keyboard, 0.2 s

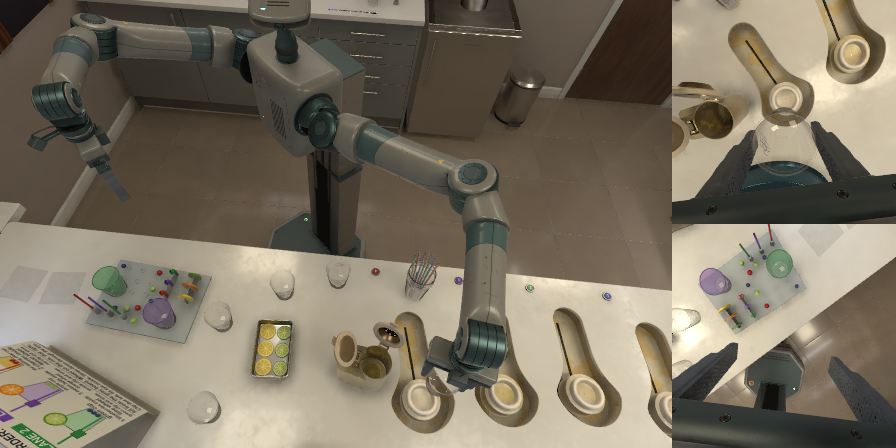R -580 805 668, 0 100 0, -61 0 79, 128. L 255 920 195, 0 100 0, 93 0 -38, 75. Base. Camera 1202, 1 83 55, 100 -1 0

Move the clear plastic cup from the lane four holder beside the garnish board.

L> x1 B 0 -4 -2.6
